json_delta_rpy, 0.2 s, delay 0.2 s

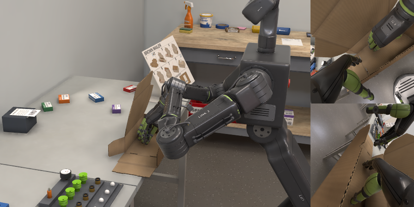R 462 -32 864, 36 -2 -93, 11 99 2, 96, tips 15 -14 122, 21 107 124, 4 106 125, -13 107 122, -28 105 102. L 381 107 937, -24 5 -97, -97 2 24, 96, tips 15 12 123, 21 -106 124, 4 -107 125, -12 -107 121, -28 -104 102. Base. Camera -28 1659 1704, 25 -90 -36, -96 -27 1

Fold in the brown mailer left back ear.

{"right": {"grip": 0.94}, "left": {"position": {"x": 0.8, "y": 17.4, "z": 2.8}, "rotation": {"roll": -2.1, "pitch": -4.0, "yaw": -5.6}}}
